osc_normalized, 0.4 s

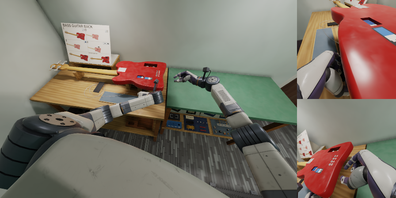R 680 93 968, -34 85 -41, 93 37 0, 10, tips 15 29 125, 16 65 125, 6 44 74, -10 40 66, -21 39 59. L 561 276 815, 55 13 -82, 27 -96 3, 18, tips 17 -23 106, 17 -68 108, 6 -43 68, -10 -41 60, -21 -40 54. Base. Head 26 53. Camera 117 32 1440, 54 26 -80, 44 -90 0

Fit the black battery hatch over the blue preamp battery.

[0.000, 0.000, 0.000, 0.000, 0.000, 0.000, 0.79, 0.000, 0.000, 0.000, 0.000, 0.000, 0.000, 0.000, 0.000, 0.000, 0.000, 0.000, 0.000, 0.000, 0.000, 0.000, -0.208, -0.005, 0.060, -0.009, -0.025, -0.312, 0.68, 0.000, 0.000, 0.000, 0.000, 0.000, 0.000, 0.000, 0.000, 0.000, 0.000, 0.000, 0.000, 0.000, 0.000, 0.000, 0.000, 0.000, 0.000, 0.000, 0.000]
